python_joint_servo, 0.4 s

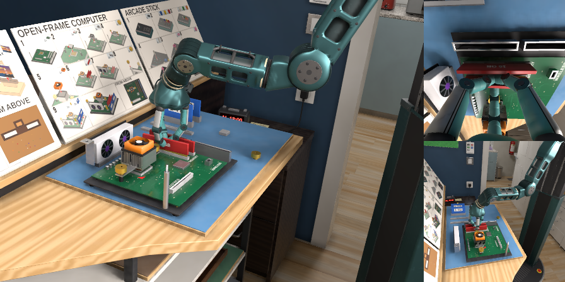R joints 13 16 80 -28 -67 -127, 505 -140 67, 5 4 -100, -50 87 1, 1, tips 0 -6 151, 6 3 151, -13 7 152. Torso joints 825. Base. Camera 479 946 563, -8 -91 -41, -100 5 7
arm.servo_j([0.230, 0.277, 1.393, -0.483, -1.171, -2.224])
arm.gripper.move(0.001)
arm.move_thumb(0.000, -0.006, 0.151)
arm.move_index(0.006, 0.003, 0.151)
arm.move_middle(-0.013, 0.007, 0.152)
torso.move(0.825)
base.move(0.000, 0.000, 0.000)

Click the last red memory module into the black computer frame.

arm.servo_j([0.228, 0.277, 1.374, -0.487, -1.164, -2.217])
arm.gripper.move(0.007)
arm.move_thumb(0.000, 0.011, 0.142)
arm.move_index(-0.013, -0.008, 0.137)
arm.move_middle(0.008, -0.005, 0.138)
torso.move(0.824)
